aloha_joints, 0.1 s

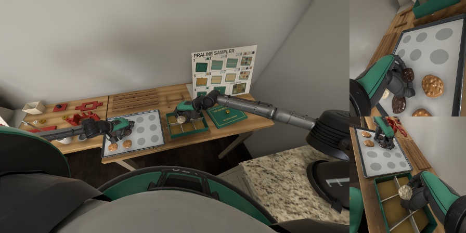R joints 62 33 -92 92 78 -37 -6, 419 23 77, -12 8 -99, 45 89 1, 28, tips 15 17 124, 15 76 125, 7 44 70, -10 40 63, -21 39 57. L joints 1 79 -48 110 34 -17 32, 334 320 0, -1 0 -100, -91 42 1, 25, tips 16 -19 107, 16 -74 107, 6 -44 69, -10 -40 62, -21 -40 56. Torso joints 423. Base. Head 8 56. Camera 73 10 611, 56 8 -83, 14 -99 0
[0.014, 1.376, -0.839, 1.913, 0.596, -0.302, 0.551, 0.26, 0.016, -0.019, 0.107, 0.016, -0.074, 0.107, 0.006, -0.044, 0.069, -0.010, -0.040, 0.062, -0.021, -0.040, 0.056, 1.089, 0.582, -1.600, 1.605, 1.356, -0.647, -0.099, 0.29, 0.015, 0.017, 0.124, 0.015, 0.076, 0.125, 0.007, 0.044, 0.070, -0.010, 0.040, 0.063, -0.021, 0.039, 0.057, 0.423, 0.000, 0.000, 0.000, 0.139, 0.971]

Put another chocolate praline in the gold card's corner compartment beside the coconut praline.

[0.014, 1.396, -0.833, 1.935, 0.601, -0.310, 0.560, 0.22, 0.016, -0.021, 0.106, 0.017, -0.072, 0.107, 0.006, -0.044, 0.068, -0.010, -0.040, 0.060, -0.020, -0.040, 0.055, 1.088, 0.619, -1.561, 1.546, 1.493, -0.673, -0.276, 0.26, 0.015, 0.019, 0.124, 0.015, 0.073, 0.125, 0.006, 0.044, 0.070, -0.010, 0.040, 0.064, -0.021, 0.039, 0.057, 0.423, 0.000, 0.000, 0.000, 0.138, 0.971]
